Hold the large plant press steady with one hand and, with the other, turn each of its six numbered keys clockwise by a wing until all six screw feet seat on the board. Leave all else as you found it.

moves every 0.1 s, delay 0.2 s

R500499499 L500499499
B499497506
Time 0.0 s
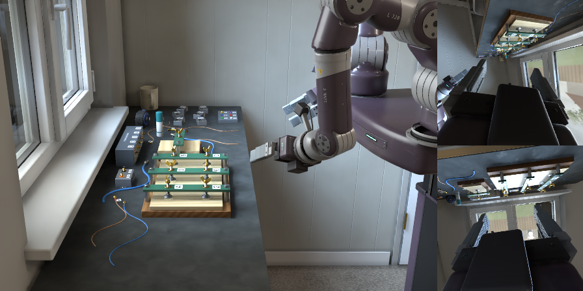C520 R552623648413550497507506400094e606530672 L530620550453550573412469465094e558523507

B496489521
R501500501 L501500501 B493479538
B491471551
B490468556
B491471551
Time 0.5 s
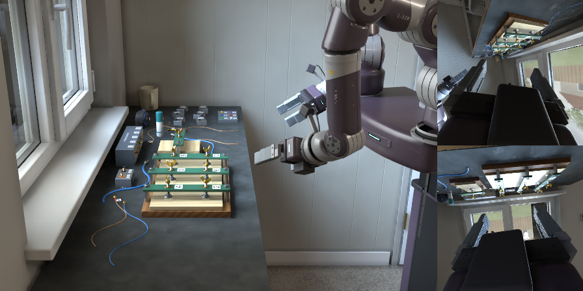C520 R547622647414550490515506401094e601530675 L533621548448550569415470458094e563523508

B494479538
B497490520
hold
R501498495
hold
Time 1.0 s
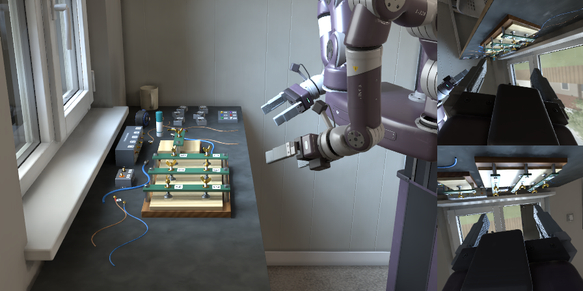C520 R538623650416550478528505404094e586530684 L538620549439550561421469446094e574523513

hold
hold
hold
hold
hold
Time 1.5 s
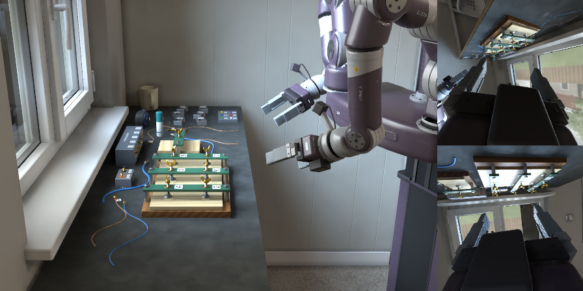C520 R538623649416550478528506404094e586530684 L538620549439550561421469447094e574523513

R498500497505495499460 L499500502496502502472
R494500496511489497460 L496501507491505505500
R489501494518483496460 L493503513484508509500
R485502492524478495488 L490504517479511512500
R481503491529472495500 L488505520474513515500
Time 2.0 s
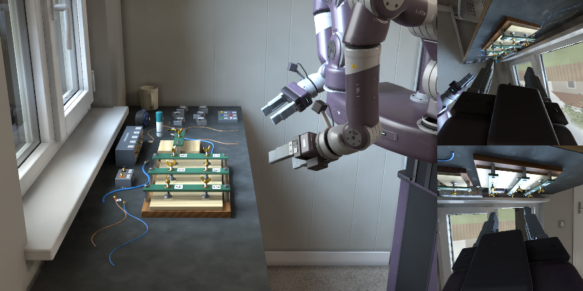C520 R537623648420555475539515409053e581527682 L537621551439553560421461454066e574522515

R478503489533469496500 L487505522471515516500
R475502489535468498500 L487506523470517516500
R473501489535468500500 L488506523470518516500
R470502488535468500500 L488507522469517515500
R466503488536468500500 L488507522469517514500
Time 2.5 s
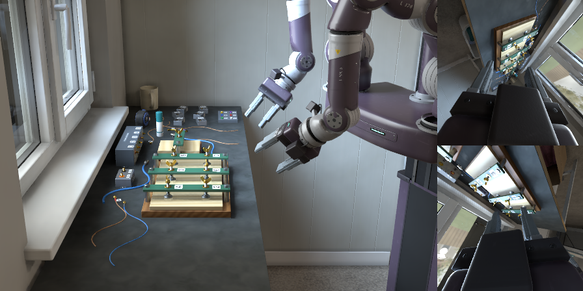C520 R524625643439575475578551463043e561514659 L529625563438563547431428505066e573520534

R462504487535470499500 L488508522470517512500
R461504486533472498500 L488508521472516511500
R463504486527476496500 L490508519475514509500
R466504488522481495500 L491508516477512507500
R469505487518477493500e481511486 L491509516477511506500e501504513
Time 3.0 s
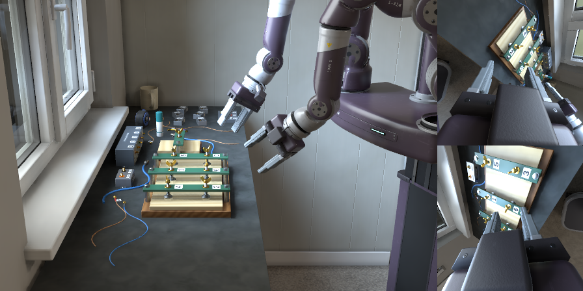C520 R504628637449586496577547543043e556513635 L522629574435570530458435563066e574521552

R471506485516466488500e482503495 L490509517477512505500e498510525
R472508487515461485500 L491510517478511504500
R475507488511464487500 L493510515481510502500
R479506488508467488500 L493508513484508501500
R480506487508465488500 L494509513484508501500
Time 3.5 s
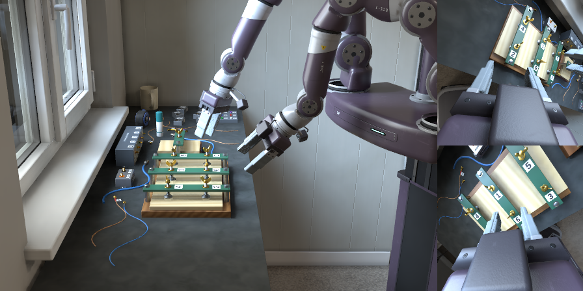C520 R487632630468595501544514589043e546520627 L516635583434574514480465592066e573526565

R478507487507460486500 L494511514484509500500
R478508488505460487500 L494513514485509498500
R480508490503465489500 L494512512488508497500
R486505493502474492500 L497508509492506497500
R492502495501483495500 L499504505495504499500
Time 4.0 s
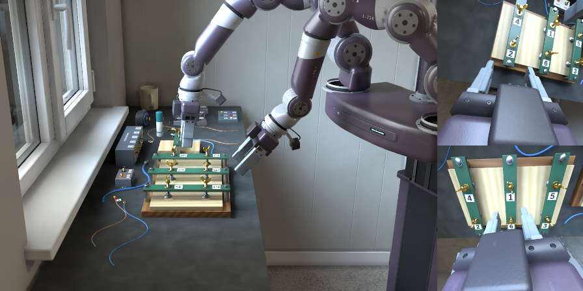C520 R474636624492600499478499598043e530530624 L511642591437577502495493600066e571532575

R497500497501491498500 L501501502497502500500
hold
R501499499500499500500
hold
R501499500
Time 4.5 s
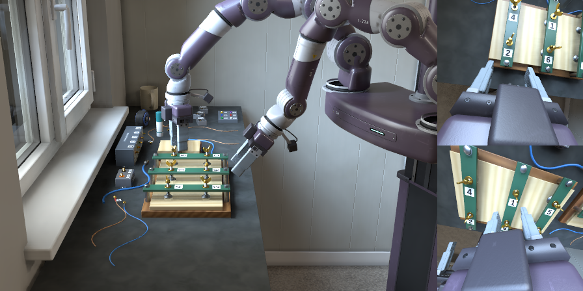C520 R471637623500600500457500590043e524536623 L510644593438579500500500600066e570534578

hold
hold
hold
R503498499 L502498499
R503498499
L502498499
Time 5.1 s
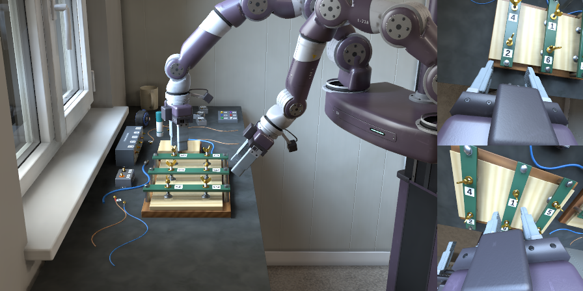C520 R471637623500600500456500590043e524536623 L510644593438579500500500600066e570534578

hold
hold
R500500500 L497508498
R499502500 L493517497
R497504501 L491524497
R495506502 L491527497500499500488
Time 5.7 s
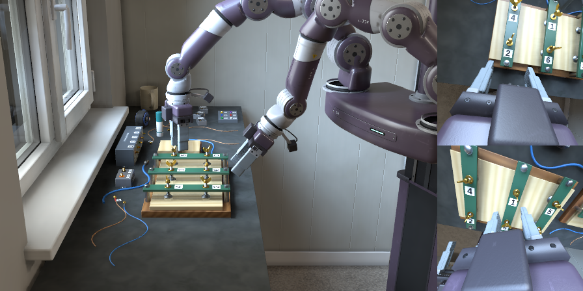C520 R471637623500600500456500590043e524536623 L510645593438579500500500600066e569535578

R495507502 L493526497
R495507502500501501500 L495523498501500500492
R495506502 L498516499
R495505502 L500510499500500501494
R496506502 L501504499
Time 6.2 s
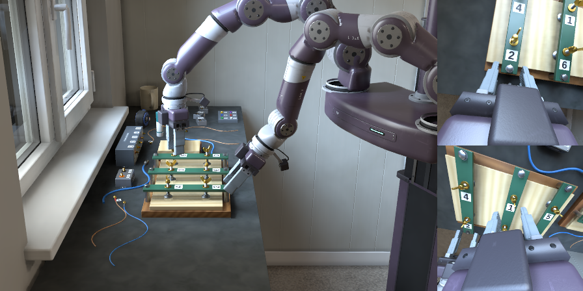C520 R468641624500600500457500590043e522540623 L505659591439579499499500600046e564548579

R496506502 L501501500500500500460
R496505501 L501500500
R498503501
R500501501
hold
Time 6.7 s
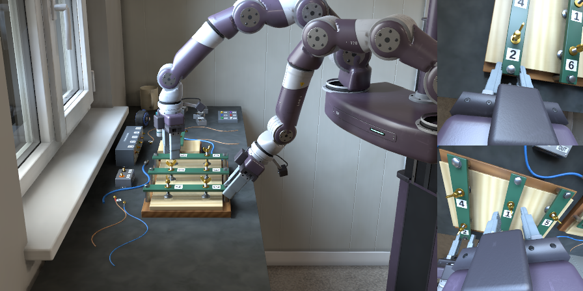C520 R465645625500600500457500590043e520545624 L505661591438579499499500600034e563551579

hold
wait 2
R500499499
hold
R501499500
hold
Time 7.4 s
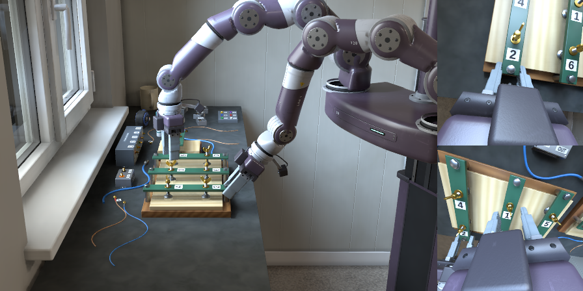C520 R464645625500600500457500590043e519546624 L505661591438579499499500600034e563552579

hold
hold
R501503499
R502507499500500499485
R502509500
R502508500500500500490
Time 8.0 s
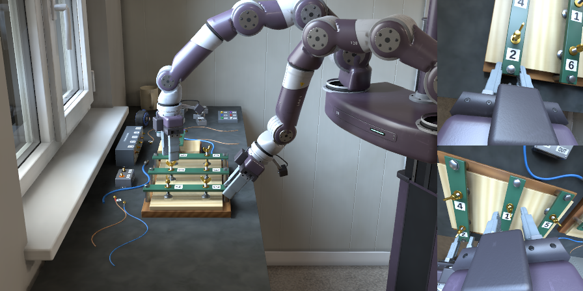C520 R464647625500600500457500590038e519546624 L505661591438579499499500600034e563552579

R501505500
R501502499500500501488
R501499499500501501500
R501499500500505500500
R501499500500520500500
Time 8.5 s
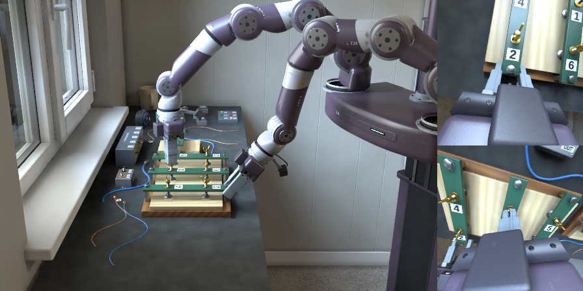C520 R464650625500600500457500590003e518549624 L505661591438579499499500600034e563552579

R501499500500536500500
R501499500500547499500
R501499500500552499500
R501499500500554500500
R501499500500555500500
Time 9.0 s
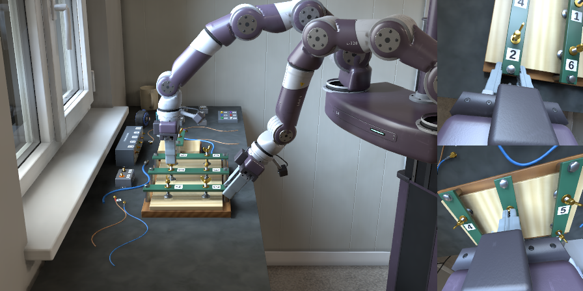C520 R464650625501600500514500599003e518549624 L505661591438579499499500600034e563552579

R501499500500555499500
R501499500500555499500
R501499500500555500500
R501499500500554500500
R501499500500554500500
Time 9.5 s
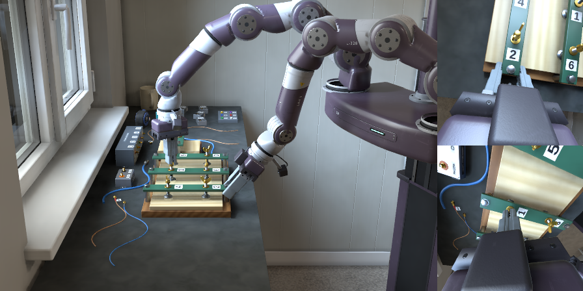C520 R464650625501600500592499539003e518549624 L505661591438579499499500600034e563552579

R501499500500555500500
R501499500500555499500
R501499500500554499500
R501498500501550500500
R501498500501543500500
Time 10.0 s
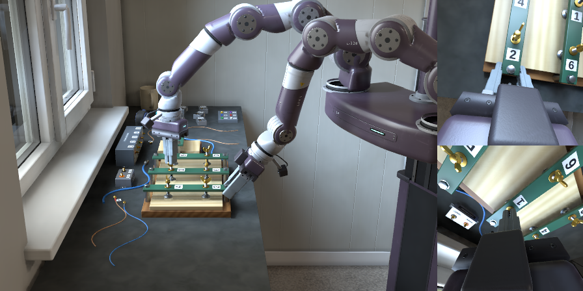C520 R464650625501600499581499442003e518549624 L505662591438579499499500600034e563552579

R501499500500525500500
R501499500500508500540
hold
R501499500500500500500
hold
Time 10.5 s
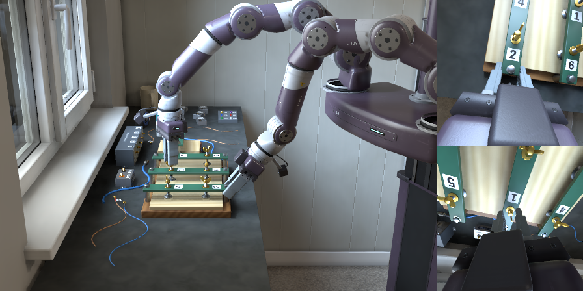C520 R464650625500600500543500410039e518549624 L505662591438579499499500600034e563552579

R502499500500497500500
R502499499500481500500
R501499499500464501500
R501499499500453501500
R501499500500448501500
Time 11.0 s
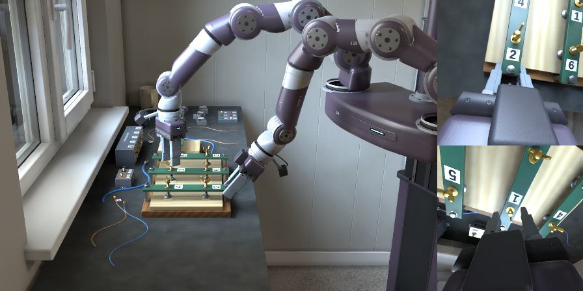C520 R464650625500600500559500419043e518549624 L505662591438579499499500600034e563552579

R501499500500445501500
R501499500500445501500
R502498500500445500500
R502498500500445500500
R501499500500445501500
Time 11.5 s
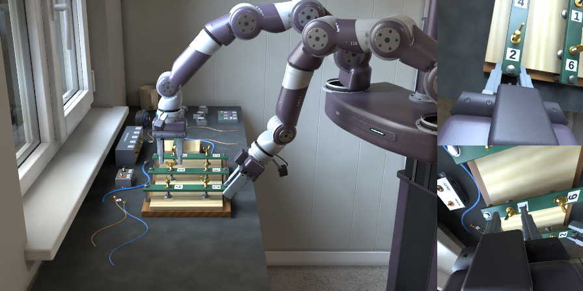C520 R464650625500600500600500505043e518549624 L505662591438579499499500600034e563552579

R501499499500446501500
R501499499500445501500
R501499500500445501500
R502499500500445500500
R502498500500446500500
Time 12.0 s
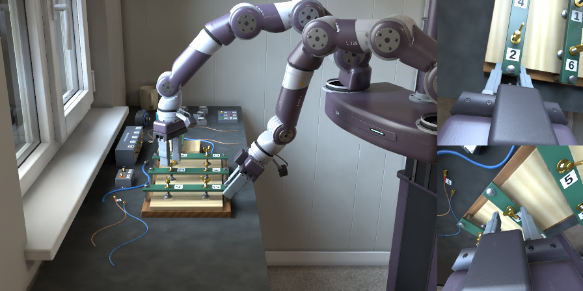C520 R464650625500600500546500589043e518549624 L505662591438579499499500600034e563552579

R501498500500450501500
R501499500500457501463
R501499499500475500500
R501499499500495500500
R501499500500517500500e502504500 Le498501500
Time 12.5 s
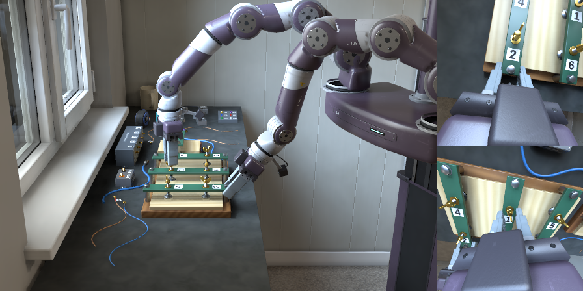C520 R464650625500600500460500592010e518549624 L505662591438579499499500600034e563552579

R501499500500532500500
R501499500500544500500
R501499500500551500500
R501499500500554499500
R501498500500554499500
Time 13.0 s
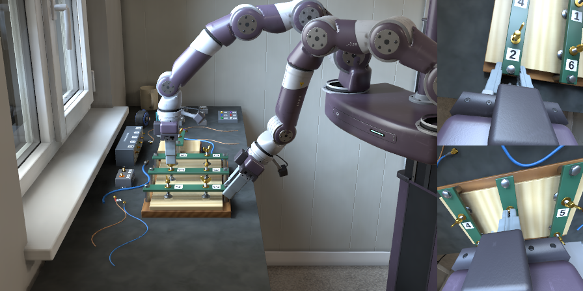C520 R464650625500600500509500600003e518549624 L505662591438579499499500600034e563551579

R501498500500554499500
R501498500500554500500
R501498500500554500500
R501498500500554499500
R501498500500554499500
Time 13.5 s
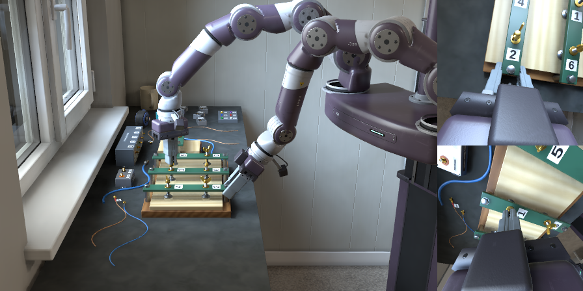C520 R464650625500600500589500545003e518549624 L505662591439579499499500600034e563551579

R501498500501554500500
R501498500501554500500
R501498500500552500500
R501498500500545500500
R501498500500536499500
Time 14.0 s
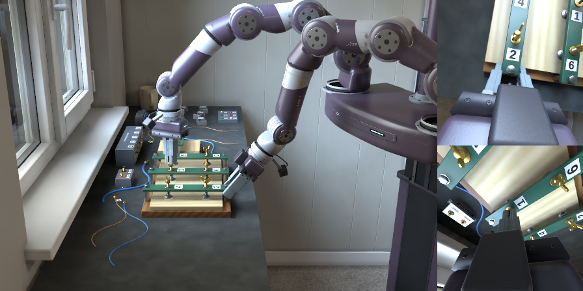C520 R464650625500600500586500448003e518549624 L505662591438579499499500600034e563551579

R501498500500527499500
R501498500501521500500
R501499500501516501500
R501499500500513500500
R501499500500510500500
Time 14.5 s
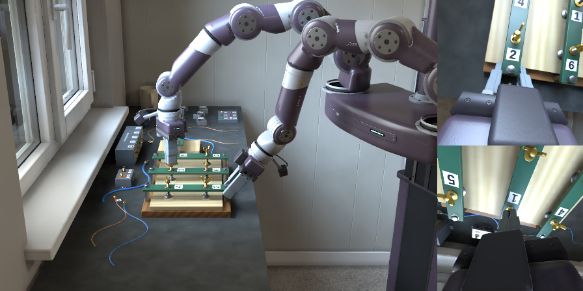C520 R464650625500600500544500410003e518549624 L505662591439579499499500600034e563551579

R501499500500508500500
R501499500500505500500
hold
hold
R501499500500501500537
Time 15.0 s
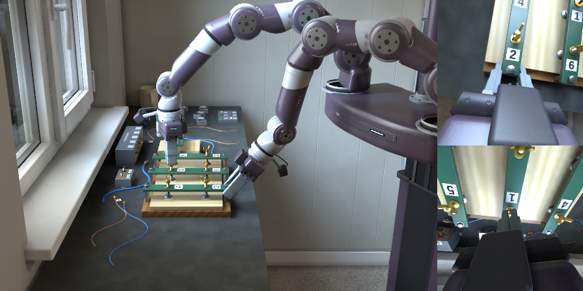C520 R464650625501600500532499405005e518549624 L505662591438579499499500600034e563551579

hold
R501498500
hold
hold
R502493499
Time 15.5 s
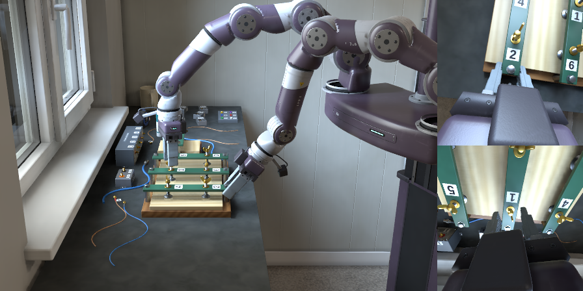C520 R464650625501600500531499405042e518549625 L505662591439579499499500600034e563551579

R502488499500498501500
R503489498500489501500
R505494496501478500500
R507495493501464501500
R509496490500453501500
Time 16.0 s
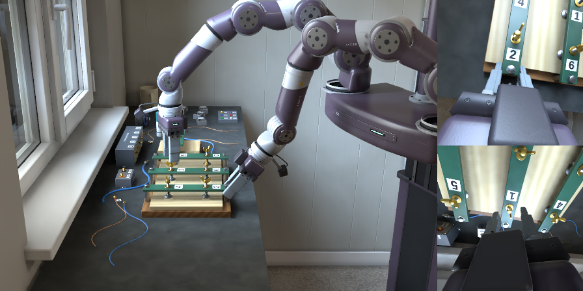C520 R465647625500600500541500409042e519546624 L505662591438579499499500600034e563552579

R510496490500449500500
R510496490500448500500
R509496490500448500500
R510497490500447500500
R510497490500447500500
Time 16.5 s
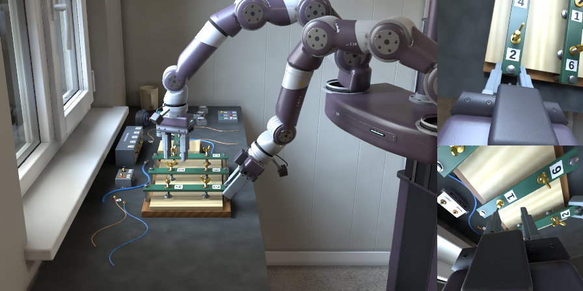C520 R469645620499600500597501475042e521542621 L505662591438579499499500600034e563552579

R510498490500448500500
R510498490500448501500
R510498490500448500500
R509497490500448500500
R510498490500448500500
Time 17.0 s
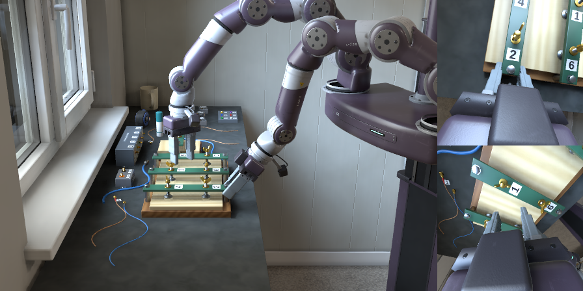C520 R474644614499600500574500567042e523539618 L505662591438579499499500600034e563552579

R510499490500448500500
R510498490500448500500
R510499490500448501500
R510499490500448501500
R510499490500448500500
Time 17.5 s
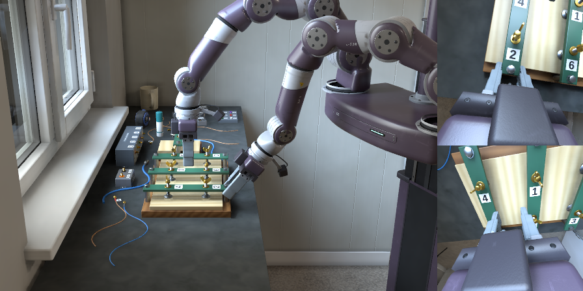C520 R478644609500600500486500599042e525537615 L505662591438579499499500600034e563552579

R509499490500447500500
R509499490500447501500
R510500490500448501500
R510500490501448500500
R510500490501448500500
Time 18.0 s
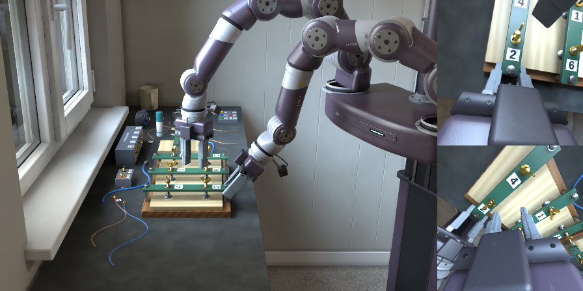C520 R483644604499600500409500542042e528535612 L505662591439579499499500600034e563552579

R510500490500448500500
R510501490500448501500
R510501490500448501500
R510501490500449500500
R508501492500459500500
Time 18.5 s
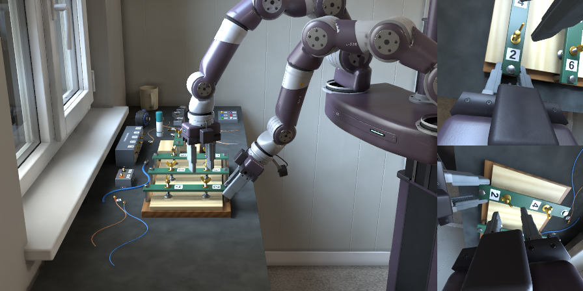C520 R487645598499600501415500448042e530534609 L505662591439579499499500600034e563552579

R505501494500471500500
R503500497500484500500
hold
hold
R502503498499499500500
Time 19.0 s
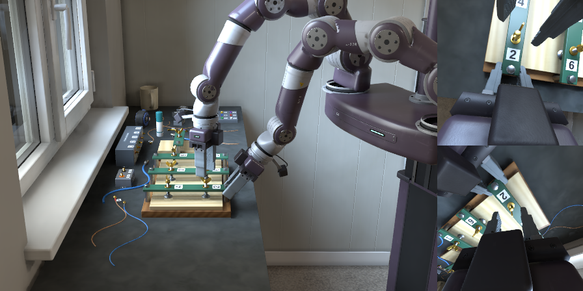C520 R490646595500600501456501410042e531534606 L505662591439579499499500600034e563552579

R502507497499498500485
R502509498499498500500
R501508499500499500489
R501505500
R502502500500500500488
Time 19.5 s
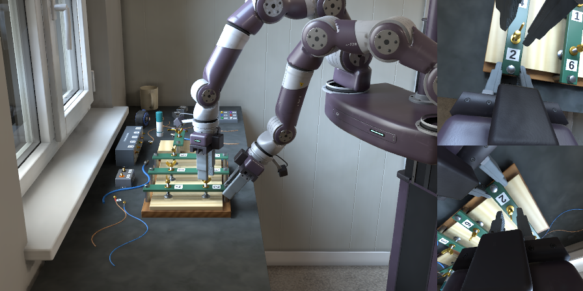C520 R490649595500600499458500409017e530536606 L505662591439579499499500600034e563552579

R502500500500501500500
R502499500500505500500
R502499500500520500500
R502499500500536500500
R502499500500547499500
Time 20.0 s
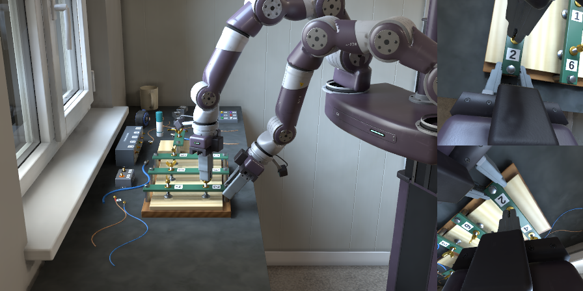C520 R490650595500600499452500412003e529537606 L505662591439579499499500600034e563552579

R502499500500552499500
R502499500501554499500
R502499500501555499500
R502499500500555499500
R502499500500555499500
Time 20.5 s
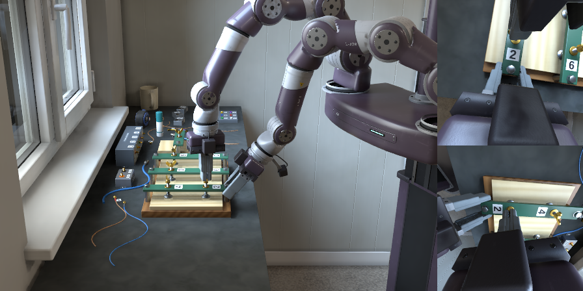C520 R490650594500600500401500484003e529537606 L505662591439579499499500600034e563552579

R502499500500555499500
R502499500500555499500
R502499500500554499500
R502499500500554499500
R502499500500555499500
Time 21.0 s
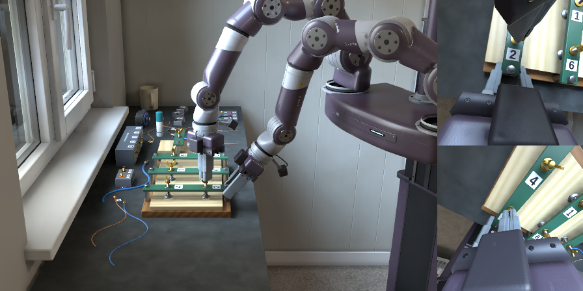C520 R490650594500600499436500577003e529537606 L505662591439579499499500600034e563551579

R502499500500554499500
R502499500500550499500
R502499500500543499500
R502499500500526499500
R502499500500509499540
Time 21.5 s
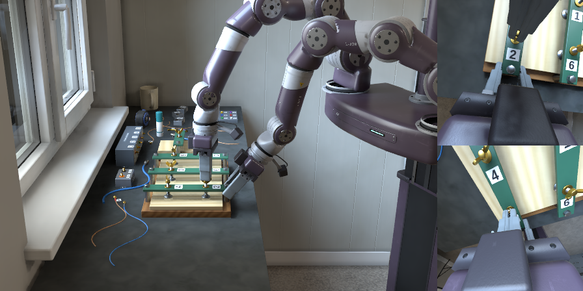C520 R490650595499600500527501596003e529536606 L505662591439579499499500600034e563552579

hold
R501499499
R501499499
R501499499500497500500
R501499499500482501500
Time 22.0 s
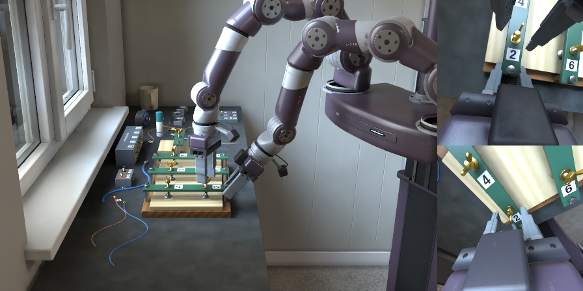C520 R490650595500600500542500591043e529537606 L505662591439579499499500600034e563552579

R501499500500464501500
R501499500500452501500
R501499500500448501500
R501499499500446500500
R502499499500445500500
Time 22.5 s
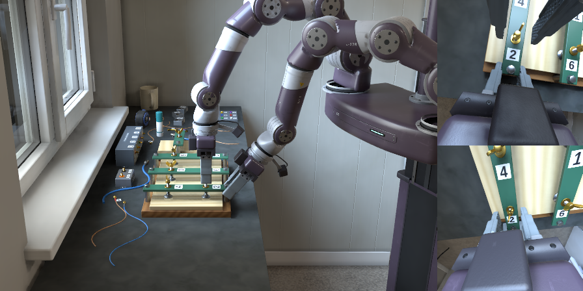C520 R490651595500600500487500599043e529537606 L505662591439579499499500600034e563552579

R502499500500444501500
R501498500500445501500
R501498500500445501500
R501499500500445501500
R501499500500445501500
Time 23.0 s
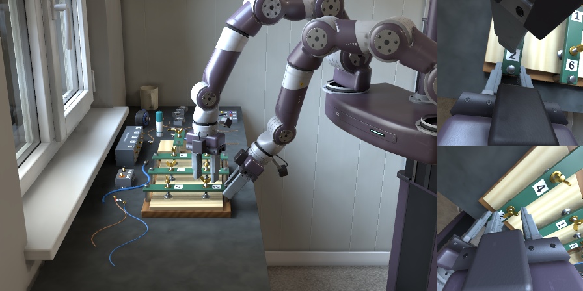C520 R490650595500600500408500539043e529537606 L505662591439579499499500600034e563552579

R501499499500446501500
R502499499500446501500
R502499500500446501500
R501499500500449501500
R501499500500457500463
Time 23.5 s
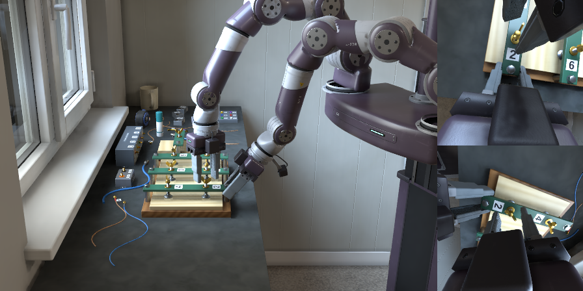C520 R490650594500600500419500442043e529537606 L505662591439579499499500600034e563552579

R501499499500475500500
R501499499500495500500
R501499500500516500500
R502499500500532500500
R502499500500544500500
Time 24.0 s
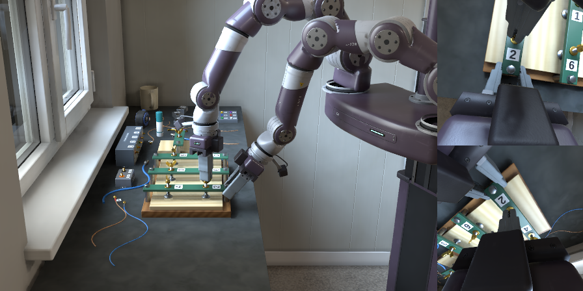C520 R490650594500600500453500411003e529537606 L505662591439579499499500600034e563552579

R502499500500551500500
R502499500500554499500
R502499500500554499500
R502499500500554499500
R502499500500554499500
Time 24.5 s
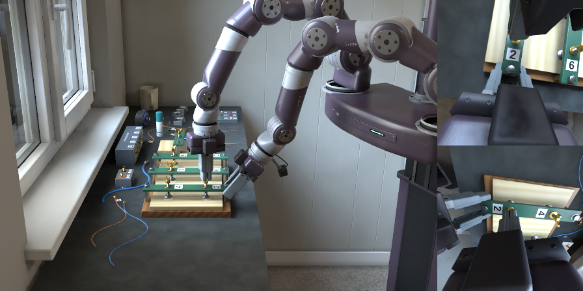C520 R490650594500600499402500480003e529536606 L505662591439579499499500600034e563552579

R502499500500554499500
R502499500500554499500
R502499500500554499500
R502499500500554498500
R502499500500554498500
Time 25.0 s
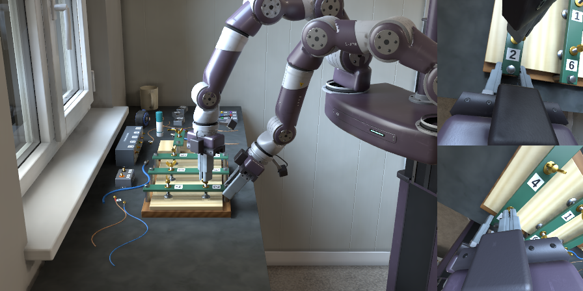C520 R490651594499600499431500572003e529536606 L505662591439579499499500600034e563552579

R502498500500553499500
R502498500500545500500
R502498500500536499500
R502499500500527499500
R502499500500521500500
